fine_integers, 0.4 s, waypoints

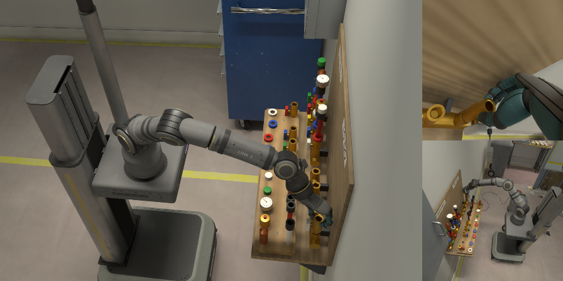R 635 -204 170, 3 -3 -100, 87 -50 4, 19, tips 13 22 105, 20 54 106, 6 53 105. Base. Camera 516 -925 1348, -15 64 -76, 99 15 -7
63466,-20390,17005,26864,15512,217,1861,1292,2212,10477,2018,5385,10568,571,5281,10487,0,0,0

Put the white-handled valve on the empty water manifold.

63450,-20334,15990,26862,15519,222,488,1391,2214,10476,2017,5383,10664,571,5176,10484,12,-16,2
